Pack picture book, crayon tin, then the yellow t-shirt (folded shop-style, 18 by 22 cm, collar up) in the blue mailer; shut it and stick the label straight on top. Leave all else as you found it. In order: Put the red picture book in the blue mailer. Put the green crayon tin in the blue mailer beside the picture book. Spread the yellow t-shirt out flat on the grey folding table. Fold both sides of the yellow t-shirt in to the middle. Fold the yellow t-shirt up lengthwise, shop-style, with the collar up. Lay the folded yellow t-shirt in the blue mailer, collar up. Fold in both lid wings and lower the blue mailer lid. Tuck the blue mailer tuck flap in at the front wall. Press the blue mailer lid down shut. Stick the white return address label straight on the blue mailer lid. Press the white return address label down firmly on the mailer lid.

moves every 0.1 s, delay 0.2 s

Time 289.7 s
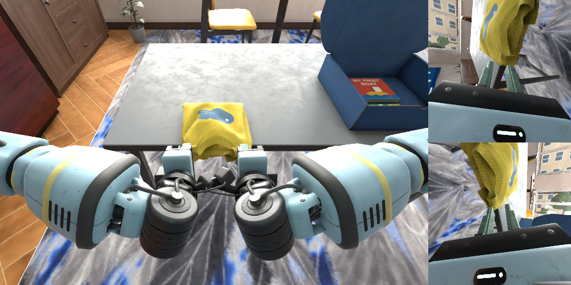C549 R516602328500543590495410543028e589557295 L485601329500543590505590457028e411560295 E500549

R501500490504501500500 L499499490504500500500
R500499492504501500500 L500499493503500500500
R500499495502500500503 L500500495502500500503
R500500498
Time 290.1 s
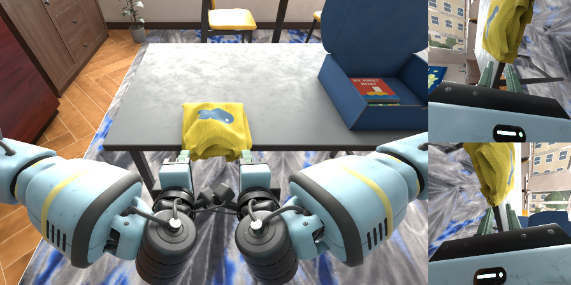C549 R517602323500536593495407536028e587559296 L484600323500536593505593464028e412562296 E500549

L500500499
hold
hold
hold
hold
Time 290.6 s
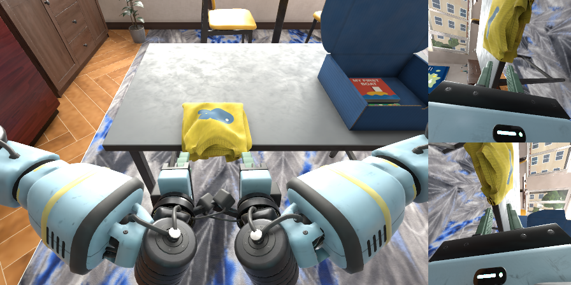C549 R517602321500535594495406535031e586560296 L484600322500535594505594465031e413563296 E500549

B496500500
B483500500
R500499499501500500500 L500499499501500500500 B467500501
B458500501
R500498496 B460500501
B471500500
